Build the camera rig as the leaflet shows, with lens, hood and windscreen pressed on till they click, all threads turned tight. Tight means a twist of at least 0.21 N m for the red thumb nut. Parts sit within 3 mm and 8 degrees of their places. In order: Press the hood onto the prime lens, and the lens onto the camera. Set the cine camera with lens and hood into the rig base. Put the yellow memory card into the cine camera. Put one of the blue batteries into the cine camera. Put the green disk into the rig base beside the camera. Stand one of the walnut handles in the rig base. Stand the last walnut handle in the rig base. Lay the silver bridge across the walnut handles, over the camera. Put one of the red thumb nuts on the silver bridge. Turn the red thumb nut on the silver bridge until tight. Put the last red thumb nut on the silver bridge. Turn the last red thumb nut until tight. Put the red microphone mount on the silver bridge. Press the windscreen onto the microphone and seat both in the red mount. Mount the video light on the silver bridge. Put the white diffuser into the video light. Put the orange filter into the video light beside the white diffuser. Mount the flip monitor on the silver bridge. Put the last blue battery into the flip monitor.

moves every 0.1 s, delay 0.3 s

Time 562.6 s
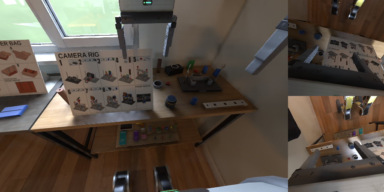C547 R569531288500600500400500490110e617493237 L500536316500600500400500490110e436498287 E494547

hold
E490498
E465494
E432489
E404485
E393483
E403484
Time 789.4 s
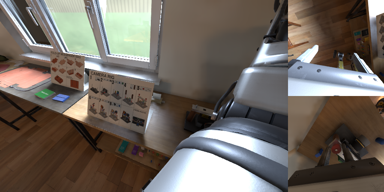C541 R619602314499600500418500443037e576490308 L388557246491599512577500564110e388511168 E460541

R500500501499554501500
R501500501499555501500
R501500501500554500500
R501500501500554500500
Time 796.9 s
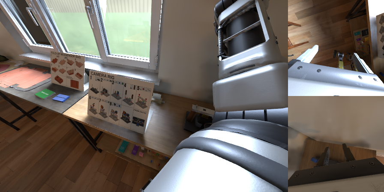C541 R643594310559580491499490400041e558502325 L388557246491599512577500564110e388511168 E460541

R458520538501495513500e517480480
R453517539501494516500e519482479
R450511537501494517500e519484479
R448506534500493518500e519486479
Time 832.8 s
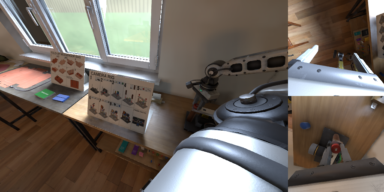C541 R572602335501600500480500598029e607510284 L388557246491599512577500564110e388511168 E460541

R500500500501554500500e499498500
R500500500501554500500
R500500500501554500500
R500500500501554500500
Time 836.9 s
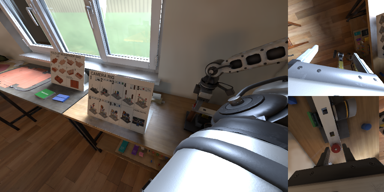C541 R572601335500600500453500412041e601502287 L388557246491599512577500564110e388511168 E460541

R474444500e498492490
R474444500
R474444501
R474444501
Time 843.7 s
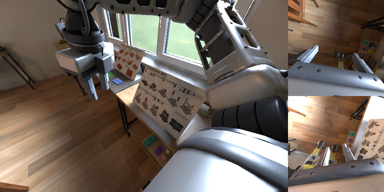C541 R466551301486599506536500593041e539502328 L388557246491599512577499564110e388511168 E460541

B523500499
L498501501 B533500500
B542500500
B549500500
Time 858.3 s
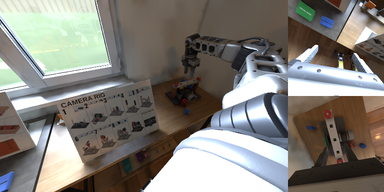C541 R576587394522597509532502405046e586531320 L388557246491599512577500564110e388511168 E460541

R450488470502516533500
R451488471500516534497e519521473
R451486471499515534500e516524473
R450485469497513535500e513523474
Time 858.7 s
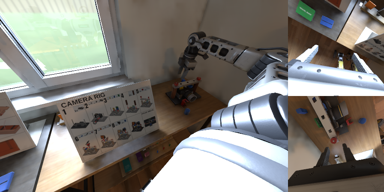C541 R556582382489598517511518402042e597537310 L388557246491599512577500564110e388511169 E460541

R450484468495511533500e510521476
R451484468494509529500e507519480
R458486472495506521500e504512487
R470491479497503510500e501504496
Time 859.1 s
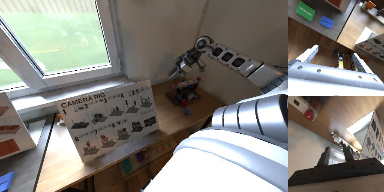C541 R535576369447582523480515403039e604547298 L388557246491599512577500564110e388511168 E460541

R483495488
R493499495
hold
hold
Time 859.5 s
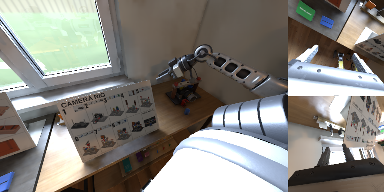C541 R517570357427564525468500405039e606552293 L388557246491599512577500564110e388511169 E460541

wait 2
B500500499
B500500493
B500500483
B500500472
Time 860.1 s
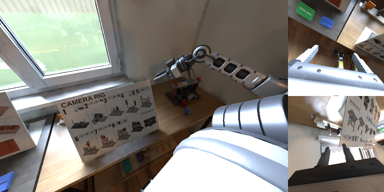C541 R515570356427564525468500405039e606552293 L388557246491599512577500564110e388511168 E460541

R501500500 B500500461
L500500501 B500500451
R501500500 B500500443
R501500500 L501500501 B500500436
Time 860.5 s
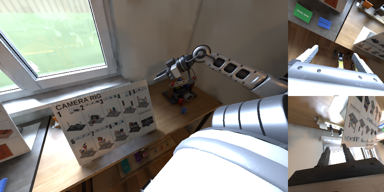C541 R515570356427564525468500405039e607552292 L388557246491599512577500564110e387511170 E460541

R501500500 B500500430
B500500426
B500500424
B500500424
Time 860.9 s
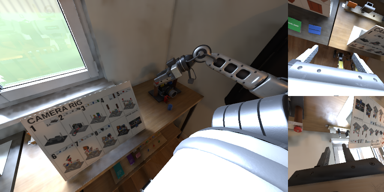C541 R516570356427564525468500405039e606552293 L388557247491599511577500564110e388511169 E460541

B500500425
B500500428
B500500432
B500500438
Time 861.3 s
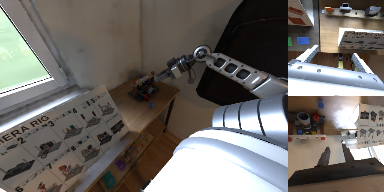C541 R516570356427564525468500405039e606552293 L389557247491599511577500564110e388511169 E460541

B500500446
B500500455
B500500465
R499500500 L499500499 B500500475
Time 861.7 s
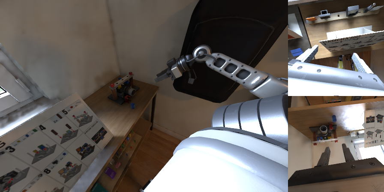C541 R516570356427564525468500405039e608552290 L389557247491599511577500564110e387511171 E460541

B500500487
R498500500
L500500499
hold
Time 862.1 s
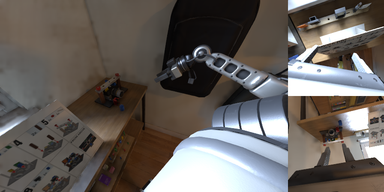C541 R516570356427564525468500405039e606552293 L388557246491599511577500564110e388511169 E460541

hold
hold
R490508508
R479516516
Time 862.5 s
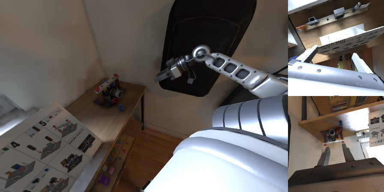C541 R515570356427564525468500405039e606551293 L388557246491599512577500564110e388511168 E460541

R468524525
R461530530
R456535531
R454536528e455475547 Le500500499
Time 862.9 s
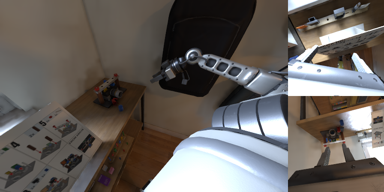C541 R509575360427564524468500405039e604548298 L388557246491599512577500564110e388511168 E460541

R452537523
R449541517
R448540510
R449540501
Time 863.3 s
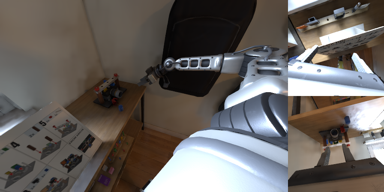C541 R490590373427564524468500405039e589534318 L388557246491599512577500564110e388511168 E460541

R450540493
R452538488
R461531489
R472522491
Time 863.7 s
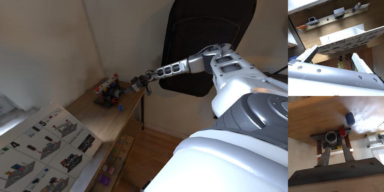C541 R467608376427564524468500405039e565536332 L388557246491599512577500564110e388511168 E460541

R486512495500500501500
hold
hold
hold
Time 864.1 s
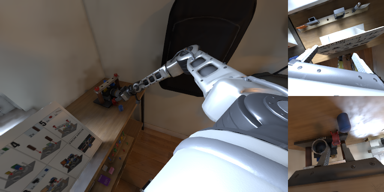C541 R452620371427564524468500405039e544538336 L388557246491599512577500564110e388511168 E460541

R499500500
hold
R500500500
hold
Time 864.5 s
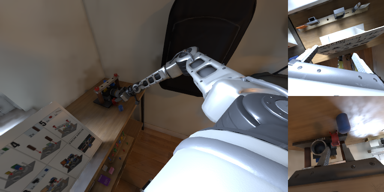C541 R452620371426563524468500405039e544540336 L388557246491599512577500564110e388511168 E460541

hold
R495503502500499499500
R489507505500499498500
R486511506500499498500
R484512505e484517498
R487512504
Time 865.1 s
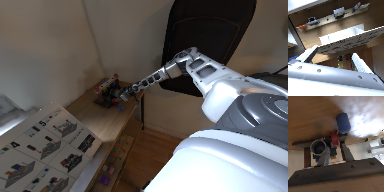C541 R451621372427564524469500405039e543541336 L388557246491599512577500564110e388511168 E460541

R490508503
R496505502
hold
hold
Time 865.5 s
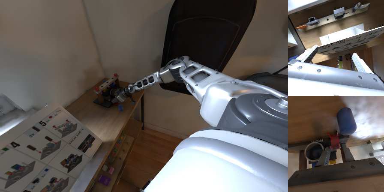C541 R445625374428565523470501405039e537549335 L388557246491599512577500564110e388511168 E460541

R500499500500500500486
hold
R500500500
hold
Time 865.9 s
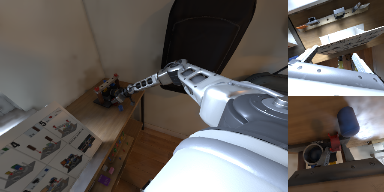C541 R443627374428565523470501405039e536550334 L388557246491599512577500564110e388511168 E460541

hold
R500500500500500500495
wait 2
R500492500
R500483500
R499472500501499499500
R500466500504497498500
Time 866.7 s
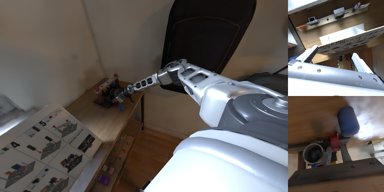C541 R443627374428565523470501405029e536550335 L388557246491599512577500564110e388511168 E460541

R500466500513488494500
R500471500522480490500
R500476501526476489500
R500478501527474489500
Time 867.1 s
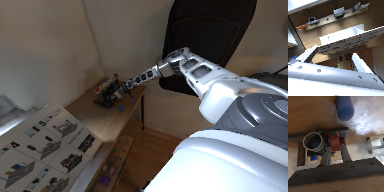C541 R443616374428565524472504404029e536538336 L388557246491599512577500564110e388511168 E460541

R500480502527474489500e508495500
R500481502526475489500e510499500
R499481503526475489500e509501500
R499482503526474489500
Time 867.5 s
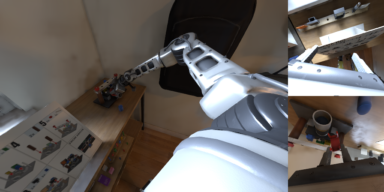C541 R443604375430568524509541409029e537529336 L388557246491599512577500564110e388511168 E460541

R499483503526474488500
R499483504526474488500
R499483504525473488500
R499484506525473488500
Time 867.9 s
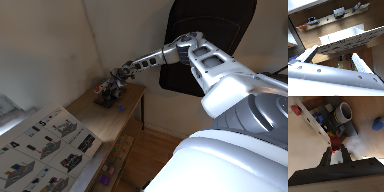C541 R443596376433570525549567443029e541528336 L388557246491599512577500564110e388511168 E460541

R498485508525473489500
R497486509524473488500
R496488511524472488500
R495490514524472488500
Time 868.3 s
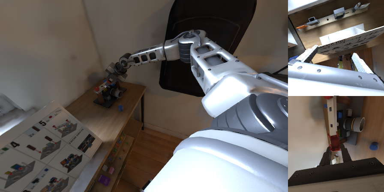C541 R443589378436572526574567496029e541527335 L388557246491599512577500564110e388511168 E460541

R495495517524472488500
R494498520524471488500
R492502522524471488500
R490505522522473489500
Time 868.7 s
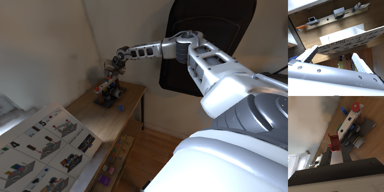C541 R441583383439575526575545549029e538528336 L388557246491599512577500564110e388511168 E460541

R489510520516481492500
R489513516509490495500
R493509509504496498500
R497503503
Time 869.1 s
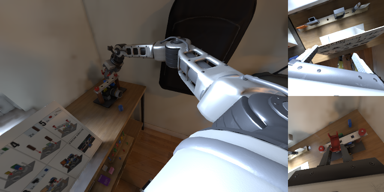C541 R438584392441576526550509586029e528533335 L388557246491599512577500564110e388511168 E460541

hold
hold
hold
hold
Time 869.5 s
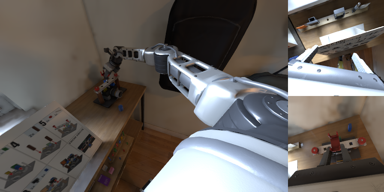C541 R435588396442577527541500591029e520537333 L388557246491599512577500564110e388511168 E460541

hold
R501503501
R501506502500499500500
R500507501
R500506500
R500506499
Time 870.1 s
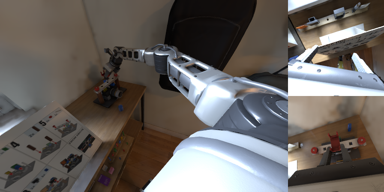C541 R435588397442577527541500591029e520537333 L388557246491599512577500564110e388511168 E460541

R500505500
R500503500
hold
hold
